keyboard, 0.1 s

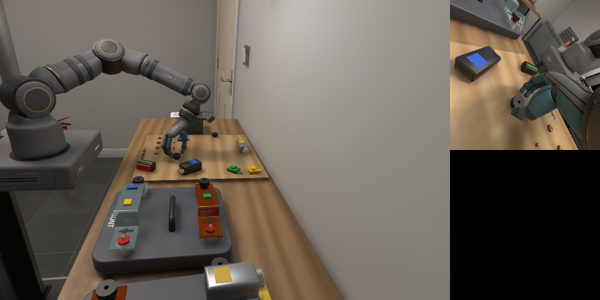R -149 386 844, 0 100 0, -79 0 -61, 33, tips 13 16 105, 20 63 106, 5 62 105. Base. Camera 424, 2 40 92, 100 -5 0

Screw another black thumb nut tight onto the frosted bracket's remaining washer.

> f2 x9 thumb 0 1 0 index 0 -1 0 middle 0 -1 0
